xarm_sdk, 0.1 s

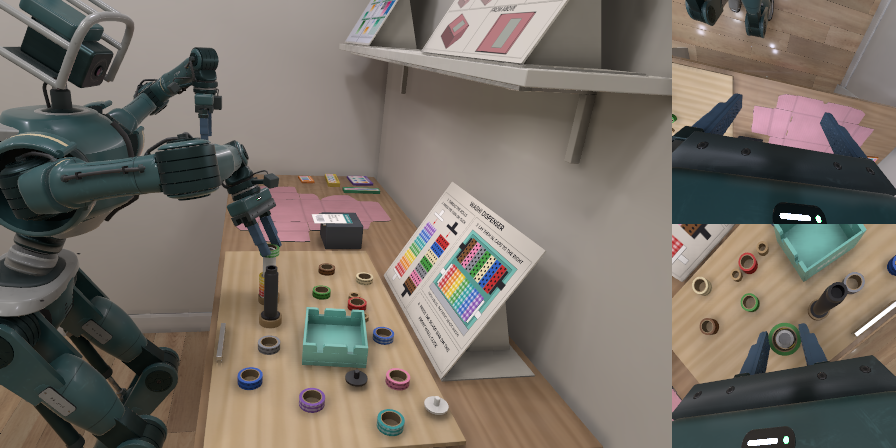R 457 -117 145, 41 -24 -88, -50 -87 0, 41. L 288 331 293, 0 0 -100, 0 100 0, 110. Base. Camera 414 -1104 581, 17 92 -36, 99 -16 7
right.set_servo_cartesian([456.8, -116.8, 144.9, 179.7, -28.5, -29.7])
right.set_gripper_position(315)
left.set_servo_cartesian([288.1, 331.0, 293.3, 179.9, 0.1, -180.0])
left.set_gripper_position(850)
base.move(0.0, 0.0, 0.0)

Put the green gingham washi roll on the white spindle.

right.set_servo_cartesian([456.5, -116.4, 115.7, 179.7, -28.4, -29.6])
right.set_gripper_position(253)
base.move(-0.2, -0.1, 0.0)
